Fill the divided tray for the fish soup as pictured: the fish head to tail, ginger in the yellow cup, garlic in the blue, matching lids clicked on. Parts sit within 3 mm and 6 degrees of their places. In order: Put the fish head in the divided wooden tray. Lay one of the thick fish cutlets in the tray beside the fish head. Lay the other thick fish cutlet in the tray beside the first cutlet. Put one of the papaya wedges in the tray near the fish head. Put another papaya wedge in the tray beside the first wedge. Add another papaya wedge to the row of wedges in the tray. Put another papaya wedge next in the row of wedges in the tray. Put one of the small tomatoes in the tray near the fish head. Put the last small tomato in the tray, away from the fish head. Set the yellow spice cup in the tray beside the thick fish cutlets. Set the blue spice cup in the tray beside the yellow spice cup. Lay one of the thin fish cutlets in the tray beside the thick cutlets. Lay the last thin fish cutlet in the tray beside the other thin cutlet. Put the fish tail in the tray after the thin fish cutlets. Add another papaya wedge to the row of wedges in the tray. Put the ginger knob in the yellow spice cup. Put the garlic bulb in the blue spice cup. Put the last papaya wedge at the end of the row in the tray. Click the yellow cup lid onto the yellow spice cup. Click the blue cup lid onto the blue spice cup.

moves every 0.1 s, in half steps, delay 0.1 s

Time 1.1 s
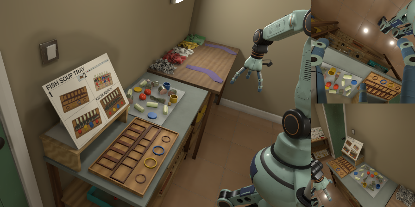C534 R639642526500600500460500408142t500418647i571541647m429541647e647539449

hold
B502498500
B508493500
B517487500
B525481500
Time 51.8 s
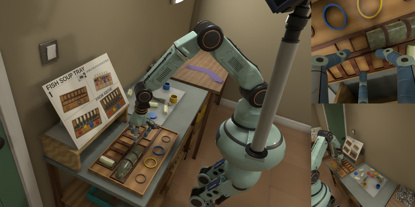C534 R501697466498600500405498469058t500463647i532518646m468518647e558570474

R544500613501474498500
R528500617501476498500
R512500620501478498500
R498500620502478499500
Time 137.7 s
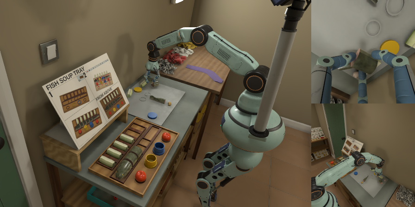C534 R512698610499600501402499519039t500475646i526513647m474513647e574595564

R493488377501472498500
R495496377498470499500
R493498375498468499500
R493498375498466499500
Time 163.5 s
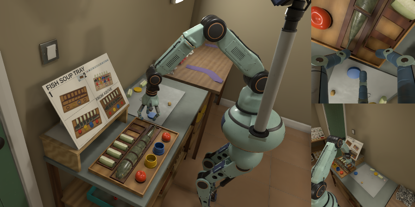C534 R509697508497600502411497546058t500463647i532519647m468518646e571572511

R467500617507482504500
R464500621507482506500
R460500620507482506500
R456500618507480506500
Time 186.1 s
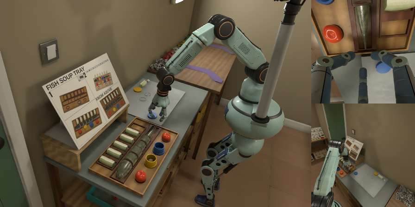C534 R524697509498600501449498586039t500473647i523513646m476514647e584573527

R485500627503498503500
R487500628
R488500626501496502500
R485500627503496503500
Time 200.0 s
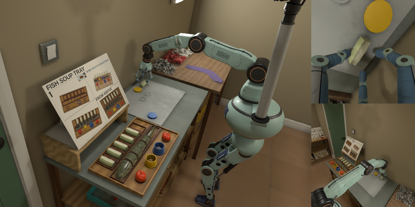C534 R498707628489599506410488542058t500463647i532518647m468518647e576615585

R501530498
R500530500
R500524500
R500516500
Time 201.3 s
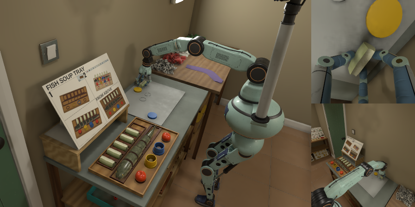C534 R498715628489599506410487542042t500472648i525515648m475515648e576620585

Rt500509497i493494497m508494496
Rt500509497m506494497
Ri495495498m505494498
hold
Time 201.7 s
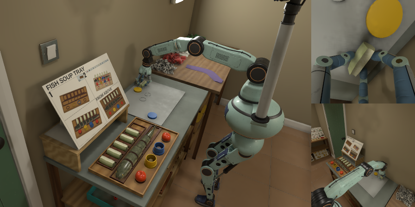C534 R498715628489599506410487542037t500472647i522514646m478514646e576620585

hold
R500482500
R501462498i496494498m504494498
R503436488500496500500
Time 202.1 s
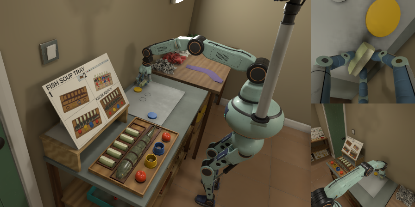C534 R498714628489599506410488542037t500472647i522514646m478513646e576619585

R511420470500492500500
R524434434500486500500
R537460403501478498500
R540480387499472498500i497494498m503494498
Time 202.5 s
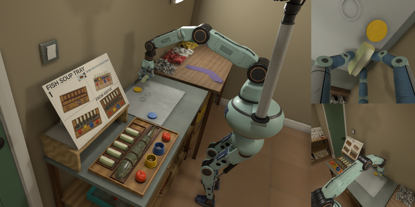C534 R502699617488599506407487534037t500472647i522513646m478513646e578600581

R539490382498470499500
R538496380498466499500
R535498381499462498500
R530500379499458498500
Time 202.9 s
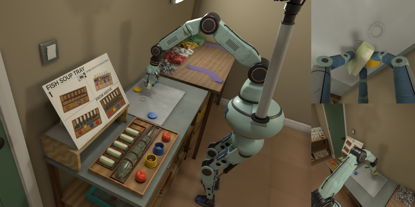C534 R511697592487599503401487511037t500472647i522513646m478513646e582582569

R524500378500454500500
R518500378500452500500i498494499m502494499
R512500376499450498500
R501500377499448498500
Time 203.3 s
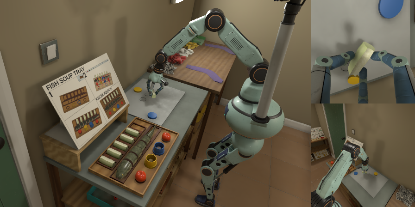C534 R515697565487599499404487476037t500472647i523513646m478513646e584574557

R491500376498446499500
R480500377498444499500
R471500379498446499500
R462502382498448499500
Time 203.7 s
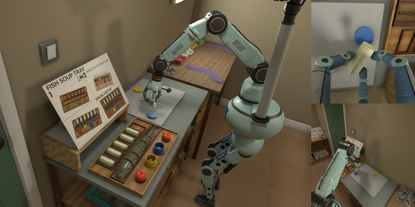C534 R513697537490599494422488439037t500472647i523513646m478513646e582574545

R455504384498450499500
R450510389499456502500
R447520397499462502500
R457542420498472499500
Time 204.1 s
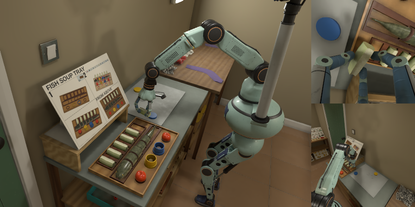C534 R503698512492599491448488415037t500472647i523513646m478513646e577582533

R472560454498484499500
R482556482
R490538499499498502500
R496518505
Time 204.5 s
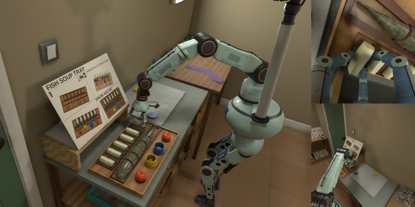C534 R497709503494599490458488410037t500472647i523513646m478513646e571597526

hold
R500500500
hold
R500500500499500502500
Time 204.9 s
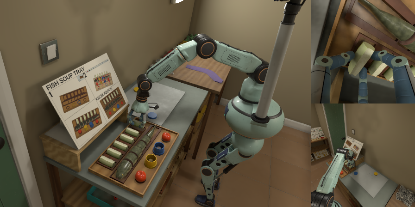C534 R497711503494599489458488410037t500472647i523513646m478513646e570599526

hold
R500500500
R498504499
R498508499
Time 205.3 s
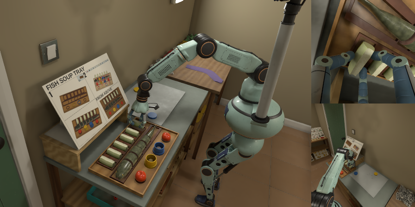C534 R497711503493599489458487410037t500472647i523513646m478513646e570598526

R500510500
R500510500
R500508500
R500506500
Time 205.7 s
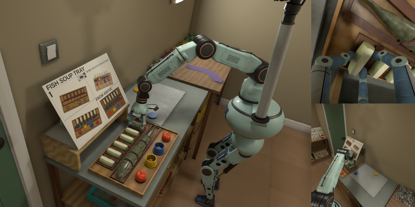C534 R497713503493599489458487410037t500472647i523513646m478513646e570600526

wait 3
Rt500505498i499497499m501497499
Rt500501500i499500500m501500500
Rt500498500i502501500m498501500
Rt500496500i504502500m496502500
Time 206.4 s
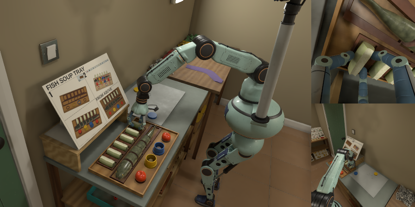C534 R497714503493599489458487410038t500471647i523513646m478513646e569601526

Rt500495500i507503500m493503500
Rt500496500
hold
hold
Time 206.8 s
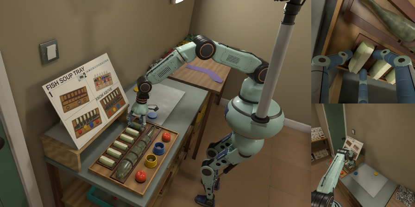C534 R497714503493599489458487410049t500466647i528516646m472516646e569601526

hold
hold
R509482497t500492500i507505500m492504500
R518462495
R522436511
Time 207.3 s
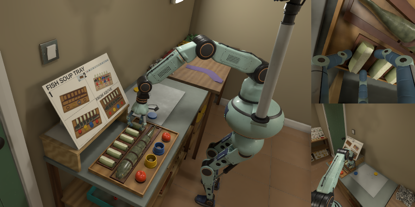C534 R497712503493599489458487410055t500464647i531517646m470517646e570599526

R527424535502502499500m497502500
R539438572
R549466602503500497500
R546488618505500497500
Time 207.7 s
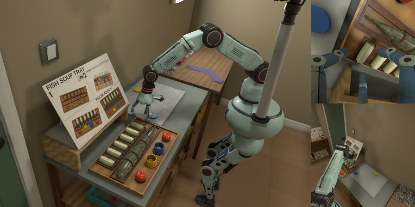C534 R504699511493599490458488410069t500458647i536521646m463521646e576584531

R537496622505500497500
R523500626505500497500
R509500632507500498500
R497500630507500498500
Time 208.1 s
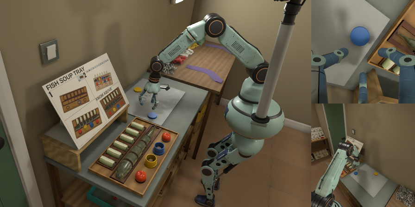C534 R512697537494600493458491410069t500458647i536521646m463521646e580576544

R483500626505500497500
R472502623505500497500
R463502623506500500500
R458502621
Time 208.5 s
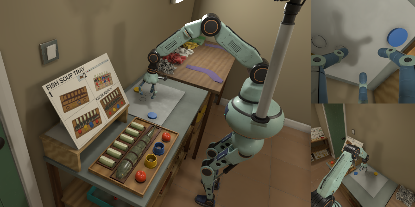C534 R509697566495600497458495410069t500458647i536521646m463521646e579581556

R454504618504500499500
R450510619504500499500
R448518612
R456534591504500501500
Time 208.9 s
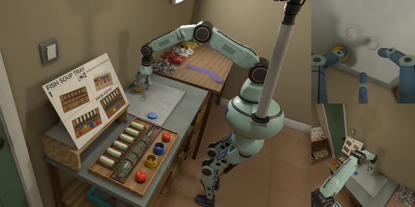C534 R499698592496600499458498409069t500458647i536521646m463521646e575596568

R467546569
R480544538
R493536510
R496520499
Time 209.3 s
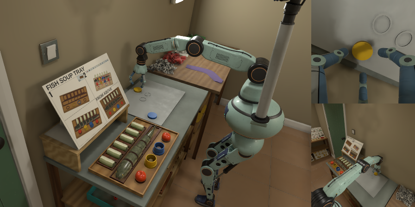C534 R492706608497600500458499409069t500458647i536521646m463521646e571619576

hold
hold
R500500500
R500502500
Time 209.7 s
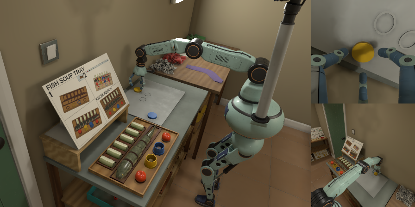C534 R491708608496600501458499409069t500458647i536521646m463521646e571621576

R500510500
R500522500
R500530500
R500532500
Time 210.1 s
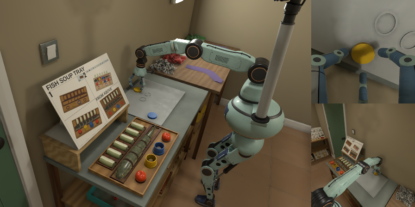C534 R492711608496600501458499409069t500458647i536521646m463521646e571623576

R500524500
R500516500
R500508500
hold
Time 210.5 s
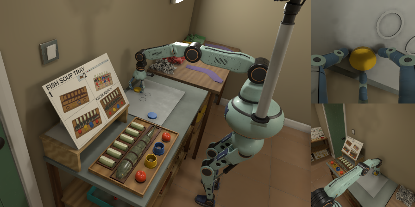C534 R492716608496600501458499409069t500458647i536521646m463521646e571627576

hold
hold
R500502500
R500504500
R498504499
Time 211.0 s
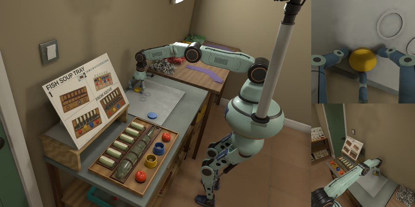C534 R492717608496600501458499409069t500458647i536521646m463521646e571628576

R500500500
Ri500500501
hold
hold
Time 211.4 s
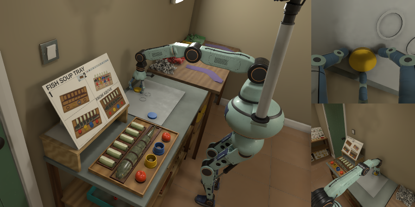C534 R492717608496600501458499409069t500458647i537522646m463521646e571628576

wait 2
Rt500512500i490494500m510494500
Rt500504499i496497499m504498499
Rt500507498i491494498m509495498
Rt500508498i489494497m511494497
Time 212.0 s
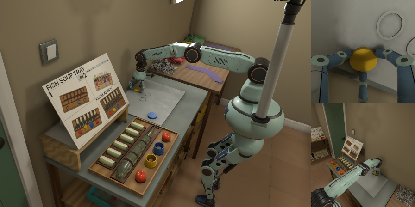C534 R492717607496600501458499409057t500464647i532518647m468518646e571628576

hold
Rm509495498
hold
hold
R498482499
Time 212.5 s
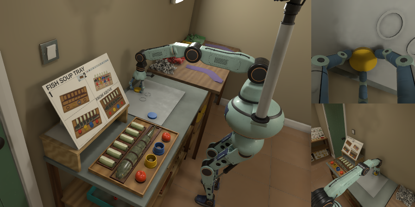C534 R492717608496600501458499409054t500465646i530517646m470517646e571628576

R499460498
R504434487
R509420469
R516434432501500498500
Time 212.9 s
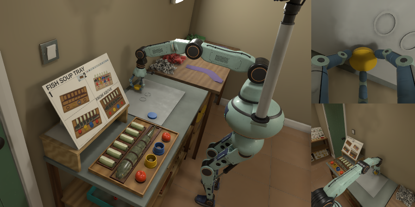C534 R492709606496600501458499409054t500465646i530518646m469517646e571619575

R523460396
R528482379
R529490375
R527496374
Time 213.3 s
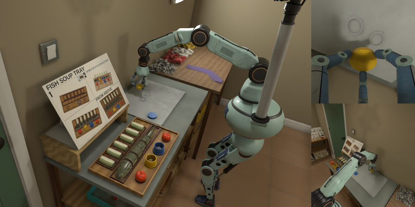C534 R496699587496600502458500409054t500466646i530518646m469517646e573597565

R526498376
R526500378
R525500374
R522500377
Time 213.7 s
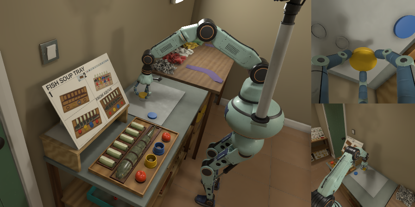C534 R502698559496600502458500409054t500466646i530518646m469517646e575586551

R520500377
R519500374i491494497m510496497
R518500376
R518500376
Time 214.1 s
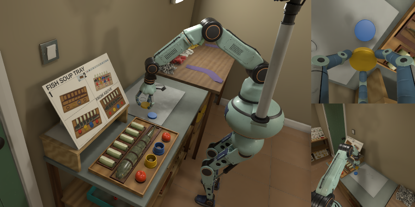C534 R507698532496600502458500409054t500466646i530517646m470517646e577582538

R517500374
R514500375
R512500374
R510500374
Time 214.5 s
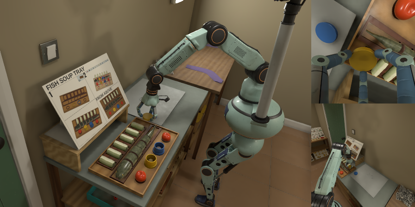C534 R511698504496600502458500409054t500465646i531517646m470518646e578582524

R509500373
R507500373i490496498m509495498
R508502375
R507502371
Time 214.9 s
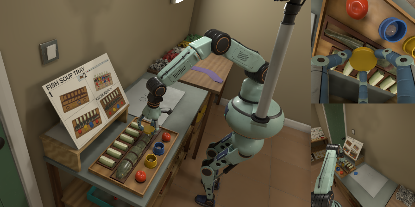C534 R513698476496600502458500409054t500465646i530517646m470518646e579588509

R505504376
R504508389
R503512407
R502514438
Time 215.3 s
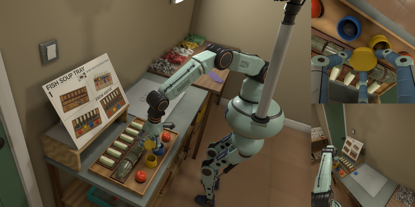C534 R514699450497600502458500409054t500466646i530518647m470518646e581601494

R500516465
R498510485
R499504496
hold
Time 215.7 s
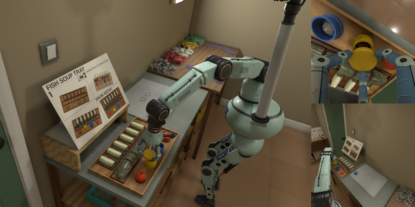C534 R514702440497600501458500409054t500466646i530518647m470518646e581610489

hold
R504504501
R510508503499498502500
R512512503
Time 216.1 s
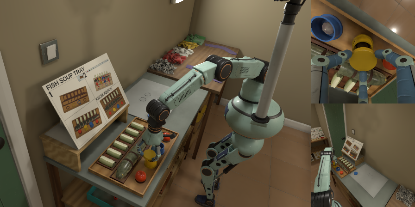C534 R515702440496600501458499409054t500466646i530518647m470518646e582609489

R512516502
R508514500
R502508501
hold
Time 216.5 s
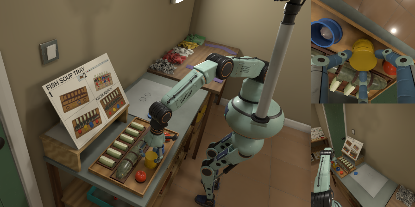C534 R517705440495600501459499409054t500466646i530518647m470518646e582607489

hold
hold
R500502500502500501500
R500504500
R501508498i491494497m511496497
